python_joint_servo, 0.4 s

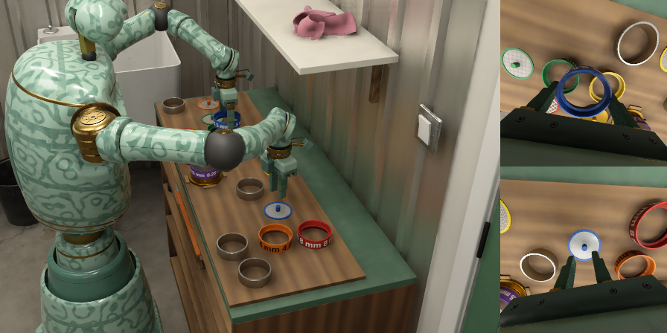R joints 107 39 -109 92 121 -89 62, 543 -220 82, 0 -1 -100, 27 -96 1, 31. L joints 113 38 -111 103 122 -89 89, 502 183 106, 0 1 -100, 2 -100 -1, 88. Torso joints 266. Base. Camera 76 -1545 1076, 23 80 -55, 96 -28 0
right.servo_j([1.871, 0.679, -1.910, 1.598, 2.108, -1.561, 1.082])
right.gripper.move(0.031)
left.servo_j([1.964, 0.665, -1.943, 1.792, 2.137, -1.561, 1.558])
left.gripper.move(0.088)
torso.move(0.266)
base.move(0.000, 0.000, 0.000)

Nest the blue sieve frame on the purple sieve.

right.servo_j([1.861, 0.680, -1.909, 1.588, 2.101, -1.556, 1.070])
left.servo_j([2.037, 0.469, -1.948, 1.935, 2.163, -1.496, 1.843])
left.gripper.move(0.078)
